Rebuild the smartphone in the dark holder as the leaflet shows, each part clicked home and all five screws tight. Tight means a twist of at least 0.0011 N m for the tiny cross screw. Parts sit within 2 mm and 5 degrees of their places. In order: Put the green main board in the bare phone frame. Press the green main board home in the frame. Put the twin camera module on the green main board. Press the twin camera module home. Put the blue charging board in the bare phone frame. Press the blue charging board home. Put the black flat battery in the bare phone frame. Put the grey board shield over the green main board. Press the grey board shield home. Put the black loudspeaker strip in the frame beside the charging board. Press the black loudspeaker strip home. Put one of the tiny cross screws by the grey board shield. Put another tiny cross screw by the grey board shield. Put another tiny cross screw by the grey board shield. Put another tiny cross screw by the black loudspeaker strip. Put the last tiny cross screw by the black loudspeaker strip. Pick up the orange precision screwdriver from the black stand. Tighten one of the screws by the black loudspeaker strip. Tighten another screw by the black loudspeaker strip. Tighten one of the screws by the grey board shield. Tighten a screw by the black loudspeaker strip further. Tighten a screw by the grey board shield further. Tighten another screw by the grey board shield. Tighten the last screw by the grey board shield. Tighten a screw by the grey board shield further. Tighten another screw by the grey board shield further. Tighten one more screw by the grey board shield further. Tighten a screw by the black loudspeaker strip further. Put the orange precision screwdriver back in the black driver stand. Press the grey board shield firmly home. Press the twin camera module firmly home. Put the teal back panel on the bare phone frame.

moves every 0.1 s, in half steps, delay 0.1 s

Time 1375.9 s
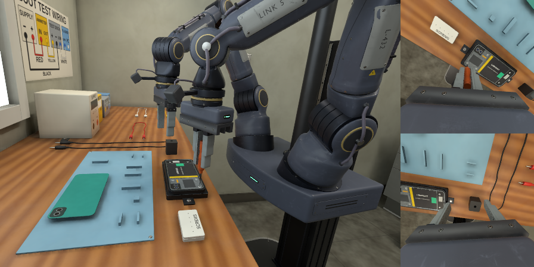C516 R476542411500600501454499589080e514446468 L504545359500600500418500557014e569443348

L500498500500372500500
L500498500500374500500
L500498500500372500500
L501500501500374500500
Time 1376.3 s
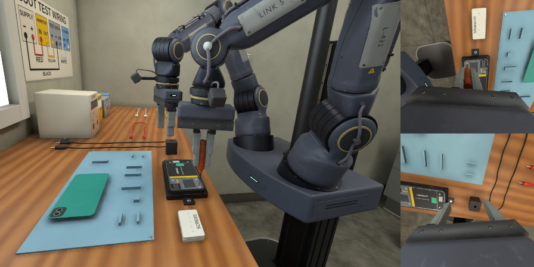C516 R476542411500600501454499589080e514446468 L504544359500600500404500471014e569442351

L501500501500374500500e493494521
L501498501500374500500
L503498500500372500500
L503498500500374500500
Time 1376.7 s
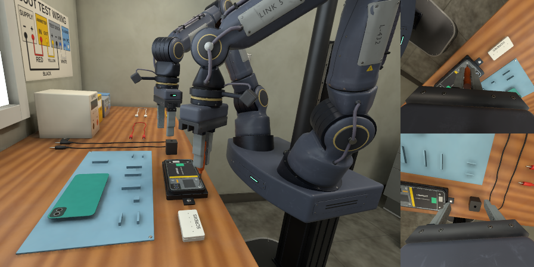C516 R476542411500600501454499589080e514446468 L504544359500600500463500407014e568441355

L503500500500374500500
L501498501500374500500
L501498501500374500500
L501498501500376500500
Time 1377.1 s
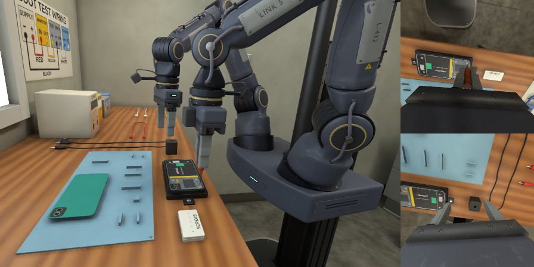C516 R476542411500600501454499589080e514446468 L504544359500600500549500413014e568440358

L501500501500374500500
L501500501501374501500e495496528
L503498500500376500500
L503498500500376500500
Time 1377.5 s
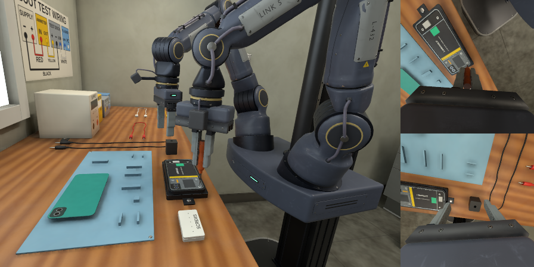C516 R476542411500600501454499589080e514446468 L504545359500600501599500484014e567439364

L501498501500374500500
L501498501499376501500
L501498501500374500500
L503500503500376500500
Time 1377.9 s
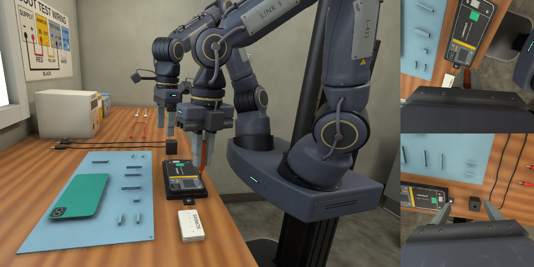C516 R476542411500600501454499589080e514446468 L504544359500600500575500566014e566439370

L501500501500374500500
L501500501499382499500e480504570
L501498501500424500500
L501496501499468501500
